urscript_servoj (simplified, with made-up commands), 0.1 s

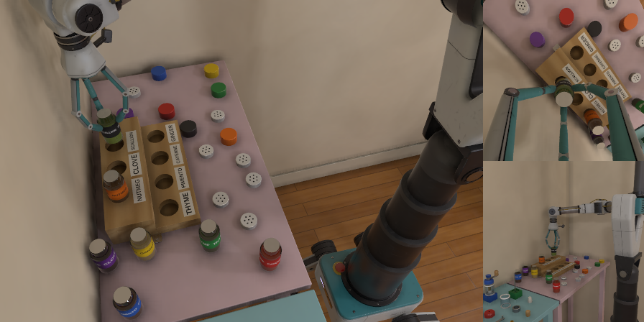R joints 86 38 -92 72 90 -85 -78, 692 -294 156, -2 2 -100, -37 93 3, 37, tips 0 -24 198, 22 13 198, -22 13 198. Torso joints 464. Base. Camera 528 386 796, -14 -60 -79, -98 22 0
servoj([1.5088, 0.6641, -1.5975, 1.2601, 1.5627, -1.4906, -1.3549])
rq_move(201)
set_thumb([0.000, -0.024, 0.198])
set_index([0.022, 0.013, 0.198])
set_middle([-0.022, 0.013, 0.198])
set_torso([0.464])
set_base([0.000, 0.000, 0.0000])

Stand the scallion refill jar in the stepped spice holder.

servoj([1.5073, 0.6662, -1.5971, 1.2593, 1.5564, -1.4835, -1.3581])
rq_move(222)
set_thumb([0.000, 0.002, 0.189])
set_index([-0.014, -0.008, 0.182])
set_middle([0.014, -0.007, 0.183])
